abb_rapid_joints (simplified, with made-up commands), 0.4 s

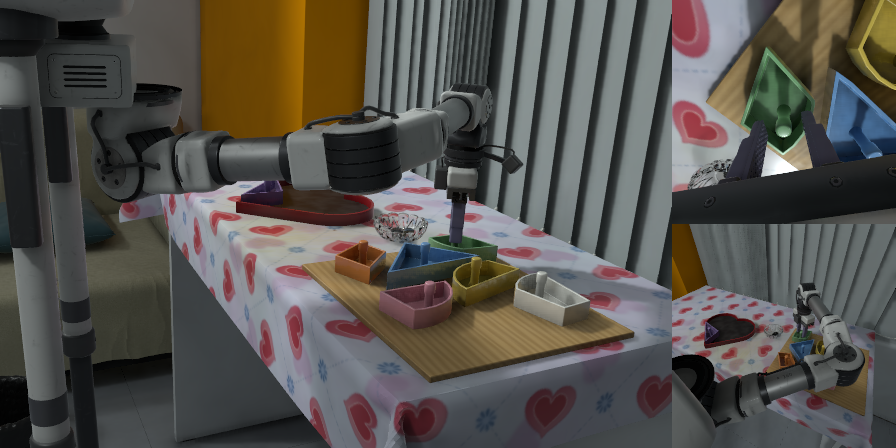R joints 43 99 -86 95 -81 93 -107, 772 44 59, 0 0 -100, -36 -93 0, 38. Torso joints 619. Base. Camera 284 -1081 456, 22 92 -31, 97 -22 4
MoveAbsJ [43.4,98.8,-86.1,94.8,-80.8,92.9,-107.2], v10, fine, tool0;
g_MoveTo 37.5;
Set_torso [618.9];
Set_base [0.0,0.0,0.0];

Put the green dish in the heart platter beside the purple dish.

MoveAbsJ [43.4,98.4,-86.4,94.9,-81.1,92.6,-107.2], v20, fine, tool0;
g_MoveTo 7.6;
